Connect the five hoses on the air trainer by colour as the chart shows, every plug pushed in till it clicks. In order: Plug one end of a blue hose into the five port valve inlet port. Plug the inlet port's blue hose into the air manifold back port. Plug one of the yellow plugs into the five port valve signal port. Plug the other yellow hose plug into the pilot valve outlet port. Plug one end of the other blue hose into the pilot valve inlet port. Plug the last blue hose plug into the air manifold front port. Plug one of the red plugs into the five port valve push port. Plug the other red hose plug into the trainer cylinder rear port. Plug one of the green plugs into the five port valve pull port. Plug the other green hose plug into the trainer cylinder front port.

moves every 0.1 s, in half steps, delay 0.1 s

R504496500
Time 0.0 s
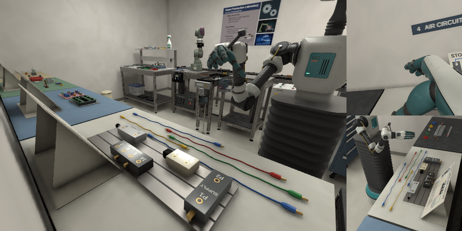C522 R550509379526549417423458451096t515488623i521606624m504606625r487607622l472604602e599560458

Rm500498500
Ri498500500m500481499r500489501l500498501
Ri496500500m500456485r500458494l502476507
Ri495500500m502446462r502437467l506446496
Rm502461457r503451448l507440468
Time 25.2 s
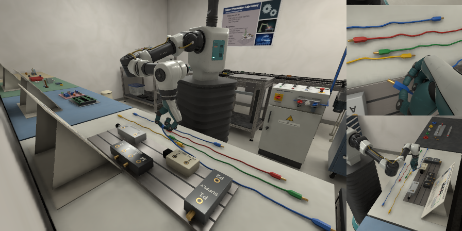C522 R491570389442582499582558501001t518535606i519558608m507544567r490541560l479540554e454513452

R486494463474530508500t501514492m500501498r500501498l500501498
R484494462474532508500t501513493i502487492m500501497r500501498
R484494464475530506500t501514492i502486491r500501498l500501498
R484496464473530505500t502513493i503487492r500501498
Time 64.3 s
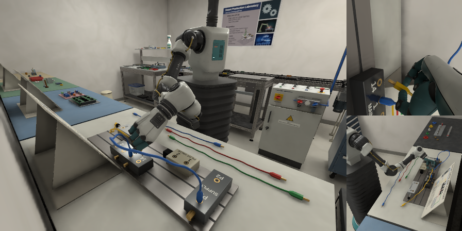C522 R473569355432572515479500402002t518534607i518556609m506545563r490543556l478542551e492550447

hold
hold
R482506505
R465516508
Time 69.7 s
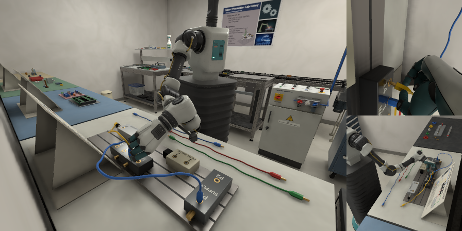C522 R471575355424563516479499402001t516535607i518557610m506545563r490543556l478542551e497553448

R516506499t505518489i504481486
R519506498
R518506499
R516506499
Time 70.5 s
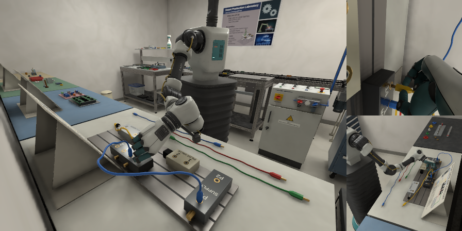C522 R473576354424563516479499402002t517534607i518557610m506545563r490543556l478542551e499553448

hold
hold
R505504503496500498500
R505506504490500498500t505525483i506476480
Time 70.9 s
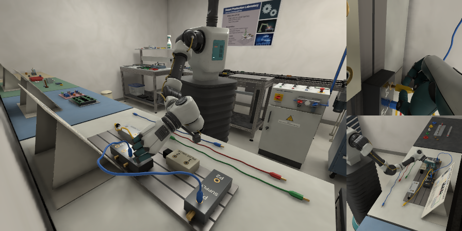C522 R473576354424563516479499402002t517534607i518557610m506545563r490543556l478542551e499553448

R503510503490500498500t506527481i507474477
R503512503492500498500
hold
hold
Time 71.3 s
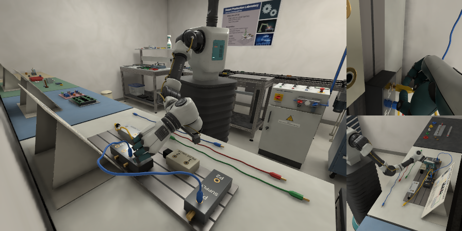C522 R473577355424564512479493403002t516534607i518557610m506545563r490543556l478542551e498554450

hold
R504510502496500500500
R503516503491500500500
R502520505490500502500
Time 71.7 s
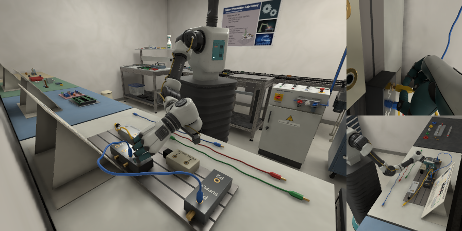C522 R473577354424564510479490403002t515534607i518557610m506545563r490543556l478542551e498554451

R502526505490500502500
R501532503493500501500
R501536503494500499500t506527480
hold
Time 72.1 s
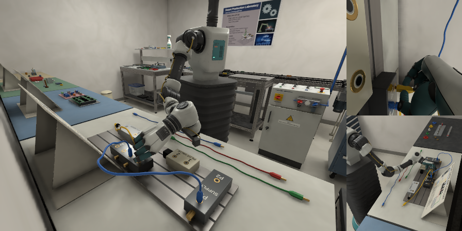C522 R473578355423563505479483404002t514534607i518557609m506545563r490543556l478542551e498555453

R499528502500500500500
R499522502
hold
hold
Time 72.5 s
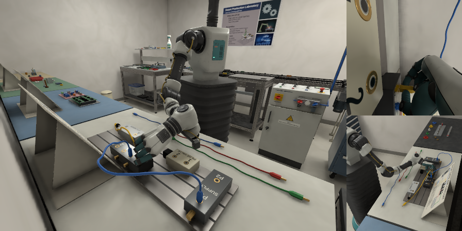C522 R473580355423563504479481404001t512535606i518558610m506545563r490543556l478542551e498556454

R501506503
R503500503
R503496503
R503494503
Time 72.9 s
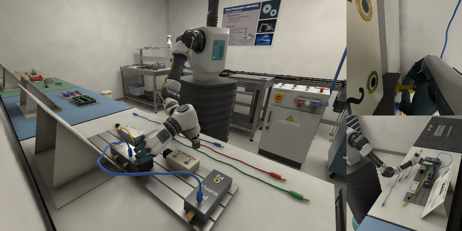C522 R473580355423564505479482404001t513535606i518558610m506545563r490543556l478542551e498556454

hold
R503494503
hold
hold
R503494503t504514492i503484490
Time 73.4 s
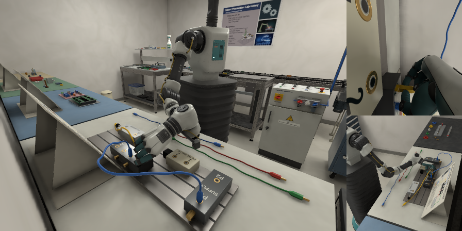C522 R473580355423563505479482404001t513535606i518558610m506545563r490543556l478542551e498556454

Rt500500499i500499500
R503494503t499498500i499502500
Rt499496500i499504500
Rt501491500i499510498m500499503r500499502l500499501
Rt503494501i499509498m500499506r500500504l500500503
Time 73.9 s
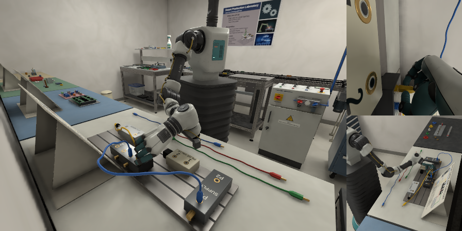C522 R474580355423563505479482404006t512532606i518561610m506545563r490543556l478542551e498556454

R501496503t504497500i500504498m500500506r500499504l500499503
Rm500500506l501498506
Ri500498500m500499505r501497504
Rt501500500m500499504r500498504l500500503
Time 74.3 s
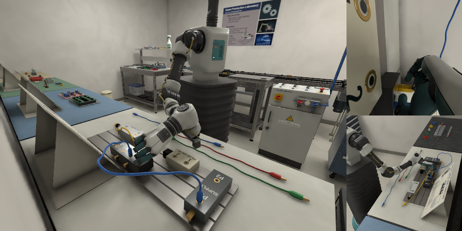C522 R474580355423563505479482404013t516527606i518567608m506544571r490541561l478540556e498556454

R513482501r500499503l500500502
R528460502r500500502
R515438507496502498500m500500501
R472428518495508497500r500501501
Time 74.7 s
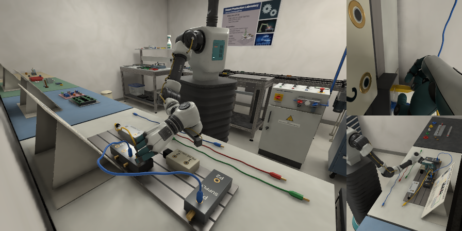C522 R477575355423564505479482404012t517527606i517566608m506543573r490540565l478540559e498556453

R434422529492512498500
R422414535492510498500
R434408538494506499500
R451398539
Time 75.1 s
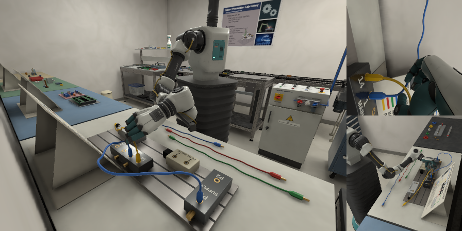C522 R465560360424565506473477406012t517527606i517566608m506543574r490540566l478540559e479547455

R472396522496494500500
R493398492492482498500
R506416459485474493500
R511438433481474489500
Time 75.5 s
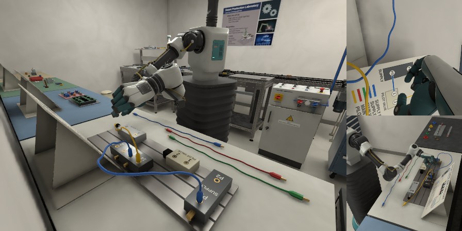C522 R459540362424565497480472406012t517527606i517566608m506543574r490541566l478540559e459525454

R509456418476474485500
R507468413473476481500
R504470414473476481500
R501474417471476482500
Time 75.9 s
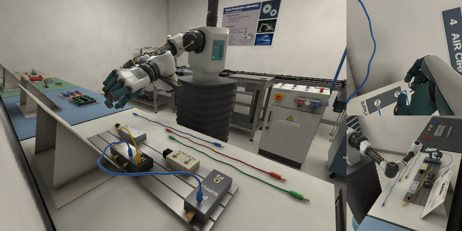C522 R461533345434571474492459409012t517527606i517566608m506543574r490541566l478540559e458521451

R501474426474476486500
R501482441477480487500
R502486461484486491500
hold
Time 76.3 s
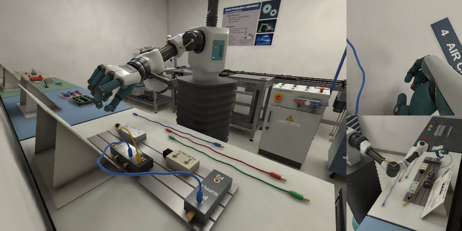C522 R461528331447571454500446416012t517527606i517566608m506543574r490541566l478540559e461522448

R502496496
R502498501
hold
hold
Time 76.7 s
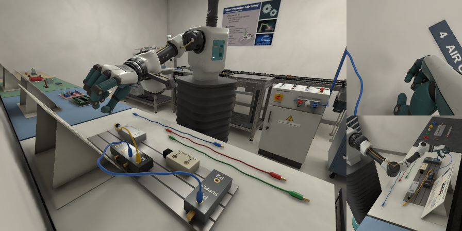C522 R461528329448571452501444417012t517527606i517566608m506543574r490541566l478540559e461523448

B496499502
B488497505
B480494508
B472492511
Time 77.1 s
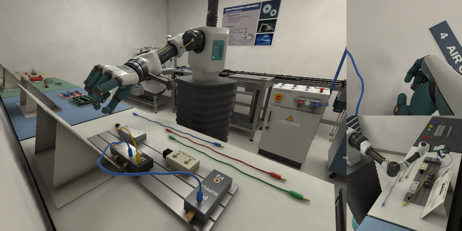C522 R462529330449571452502444417012t517527606i517566608m506543574r490541566l478540559e459522450

B465490514
B459487517
B454486519
B450485521
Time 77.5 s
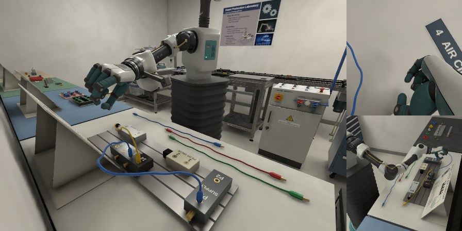C522 R458528338451571449505444417012t517527606i517566608m506543574r490541566l478540559e449522458

B448484521
B447484521
B448484522
B449485521
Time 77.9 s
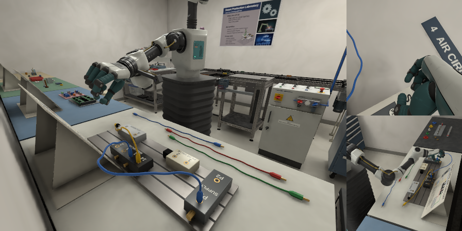C522 R452528348454571446510444418012t517527606i517566608m506543574r490541566l478540559e437523467

B452486520
B457487517
B463489515
B470491512
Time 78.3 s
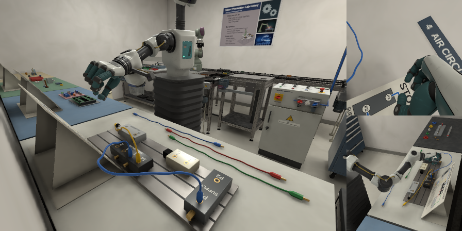C522 R447528358457571443515444419012t517527606i517566608m506543574r490541566l478540559e426523475

B477493510
B486496506
B494499503
hold
